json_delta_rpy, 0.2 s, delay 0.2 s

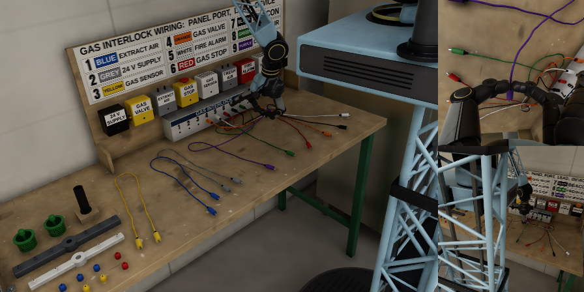R 545 -96 119, 20 -4 -98, 97 18 19, 0, tips 0 -14 158, 30 126 155, 0 10 160, -30 126 155. Base. Camera -261 834 757, 65 -55 -53, -69 -72 -9

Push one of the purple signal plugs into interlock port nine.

{"arm": {"position": {"x": 27.8, "y": -37.8, "z": -8.6}, "rotation": {"roll": 1.0, "pitch": -1.1, "yaw": 15.1}}}
